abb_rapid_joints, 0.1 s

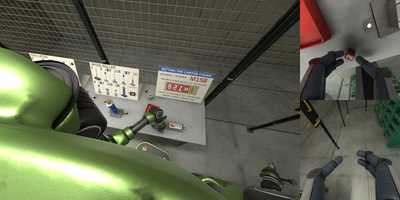R joints 73 -4 91 66 -57 40, 337 -685 154, 40 -71 -58, -90 -42 -11, 35, tips 0 -26 146, 12 25 147, -12 26 147. L joints -24 -14 98 34 -86 96, 303 71 32, -7 14 -99, -30 -95 -11, 28, tips 0 23 145, 12 -22 146, -12 -22 146. Torso joints 816. Base. Head 26 63. Camera 89 26 952, 41 20 -89, 44 -90 0
T_ROB_R: MoveAbsJ [73.0,-4.3,91.2,65.9,-57.4,40.3], vmax, fine, tool0;
T_ROB_R: g_MoveTo 34.5;
T_ROB_R: Set_thumb [0.0,-26.4,145.6];
T_ROB_R: Set_index [11.5,24.9,146.8];
T_ROB_R: Set_middle [-11.5,25.6,146.6];
T_ROB_L: MoveAbsJ [-23.6,-14.0,97.8,34.2,-86.2,95.7], vmax, fine, tool0;
T_ROB_L: g_MoveTo 27.8;
T_ROB_L: Set_thumb [0.0,22.6,145.4];
T_ROB_L: Set_index [11.5,-22.4,146.3];
T_ROB_L: Set_middle [-11.5,-22.3,146.4];
Set_torso [816.0];
Set_base [0.0,0.0,0.0];
Set_head [25.8,62.9];

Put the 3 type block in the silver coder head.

T_ROB_R: g_MoveTo 34.7;
T_ROB_R: Set_index [11.5,25.0,146.9];
T_ROB_R: Set_middle [-11.5,25.6,146.8];
T_ROB_L: MoveAbsJ [-23.5,-13.9,97.3,34.2,-85.8,95.3], vmax, fine, tool0;
T_ROB_L: g_MoveTo 24.5;
T_ROB_L: Set_thumb [0.0,22.6,146.4];
T_ROB_L: Set_index [11.5,-21.4,146.3];
T_ROB_L: Set_middle [-11.5,-21.3,146.4];
Set_base [0.0,-0.2,0.0];
Set_head [25.7,62.9];
